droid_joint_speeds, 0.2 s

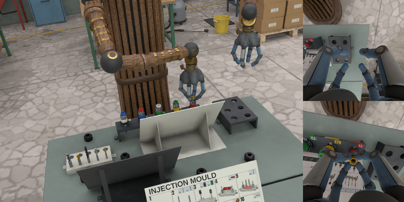R joints 2 61 -100 102 59 -87 48, 415 198 987, 0 1 -100, 57 82 0, 24, tips 0 -23 177, 22 -1 176, 0 21 176, -22 0 176. L joints 94 106 -120 131 82 -57 -10, 397 520 1128, 0 0 -100, -71 71 0, 58, tips 0 39 179, 39 0 179, 0 -38 179, -39 0 178. Torso joints 559. Base. Camera 1788 -272 1884, -84 14 -53, 23 97 -10

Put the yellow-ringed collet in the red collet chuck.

[0.19, 0.11, 0.10, 0.31, 0.12, -0.20, 0.03, 0.88, 0.000, 0.007, 0.000, -0.010, 0.001, 0.001, 0.000, -0.009, 0.002, 0.006, -0.001, 0.002, 0.00, 0.00, 0.00, 0.01, 0.00, 0.00, 0.01, 0.71, 0.000, 0.000, 0.000, 0.000, 0.000, 0.000, 0.000, 0.000, 0.000, 0.000, 0.000, 0.000, 0.000, 0.000, 0.000, 0.00]
